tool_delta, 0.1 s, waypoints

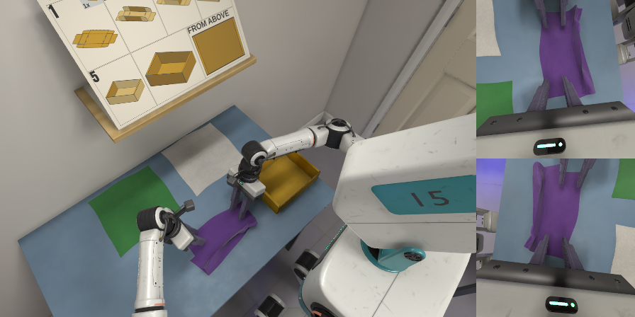R 19 940 387, -17 93 -33, -65 14 75, 33. L -112 939 296, 35 93 12, 65 -14 -74, 34. Base. Camera 969, 2 84 54, 100 -2 0

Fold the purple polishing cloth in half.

R499501504500500500500 L499500504500500500500 B499500500
